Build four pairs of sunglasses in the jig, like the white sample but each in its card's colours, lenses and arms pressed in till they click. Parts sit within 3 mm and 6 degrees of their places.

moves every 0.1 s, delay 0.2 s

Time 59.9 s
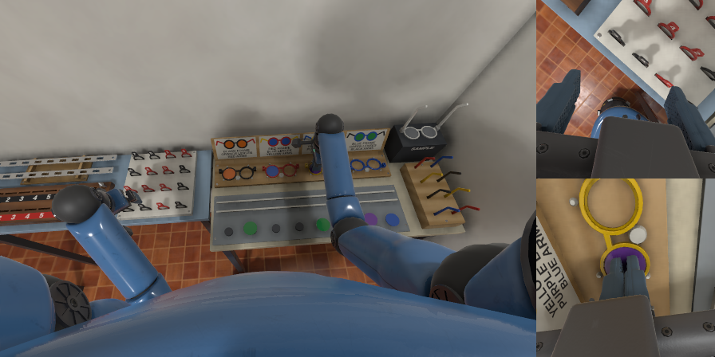C562 R543690370500600499506499400005e548639290 L392659318478593531582500558094e444647244

R529494464500500500540
R534499460500500500532
R535500460
R535501459
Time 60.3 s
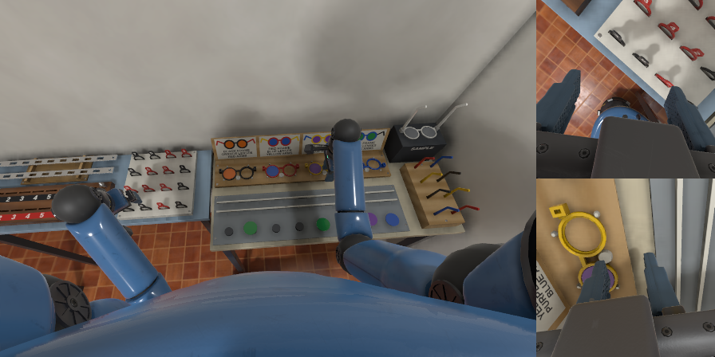C561 R553685358500600500506500400047e551643282 L392659318478593531582500558094e445647245

R535501459
R535500458
R535500458
R534501461
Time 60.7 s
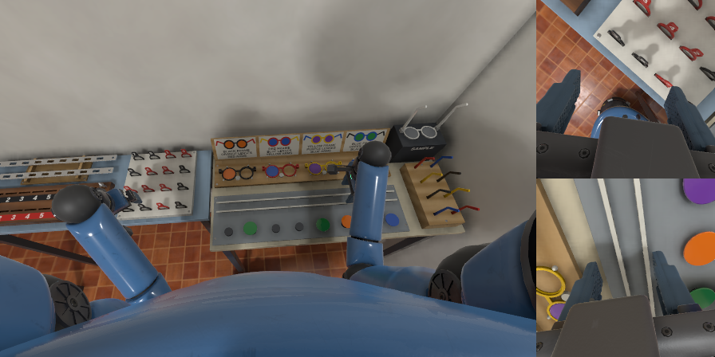C562 R568685339499600501506501400057e552646265 L392659318478593531582500558094e445647245

R531502465
R522505474
R513509484
R506507494
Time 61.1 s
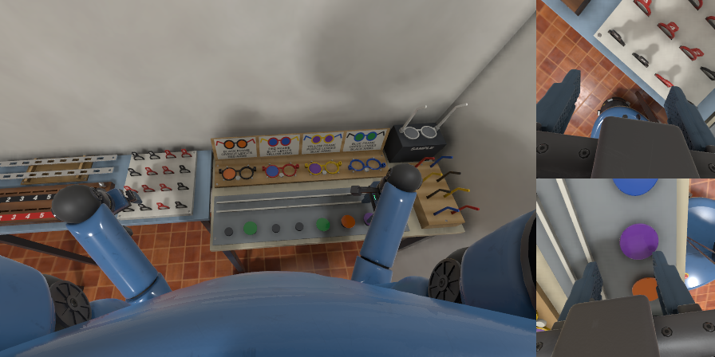C562 R582686323499600501506501400057e550647254 L392659318478593531582500558094e444647245

hold
hold
hold
R500507499
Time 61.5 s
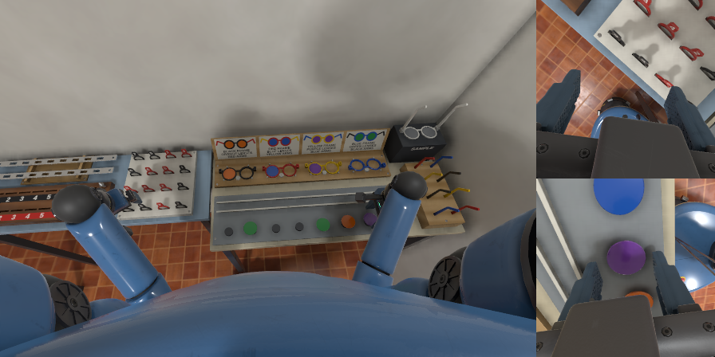C562 R584688320500600500506500400057e549647251 L392659318478593531582500558094e445647245

R500513499
R500512499
R500507500
hold
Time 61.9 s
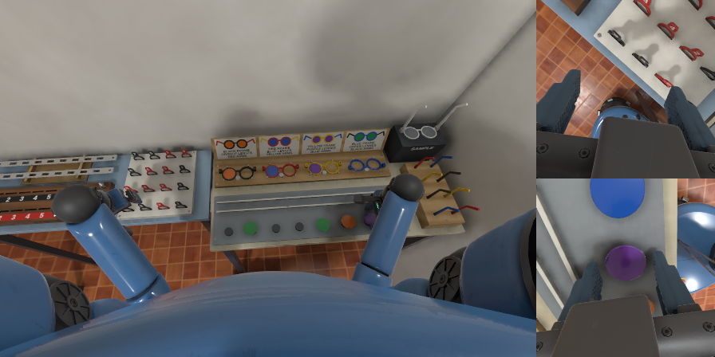C562 R584692320500600500506500400057e548647250 L392659318478593531582500558094e445647245

hold
R500500500500500500484
hold
hold
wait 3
